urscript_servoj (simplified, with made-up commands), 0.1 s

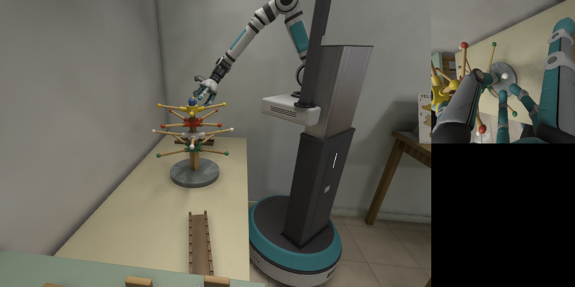R joints -40 19 121 69 30 91, 406 441 309, 2 63 -78, -35 -72 -60, 26, tips 0 -21 147, 110 -35 132, 12 17 147, -13 17 146, -113 -36 129. Torso joints 700. Base. Camera -560 1008 576, 75 -52 -41, -57 -82 0
servoj([-0.6899, 0.3265, 2.1149, 1.2125, 0.5287, 1.5895])
rq_move(214)
set_thumb([0.000, -0.021, 0.147])
set_index([0.110, -0.035, 0.132])
set_middle([0.012, 0.017, 0.147])
set_ring([-0.013, 0.017, 0.146])
set_little([-0.113, -0.036, 0.129])
set_torso([0.700])
set_base([0.000, 0.000, 0.0000])

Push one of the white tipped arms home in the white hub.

servoj([-0.7588, 0.3587, 2.1333, 1.2839, 0.4606, 1.5770])
set_index([0.113, -0.036, 0.128])
set_little([-0.112, -0.036, 0.129])
set_base([0.000, 0.000, -0.0001])
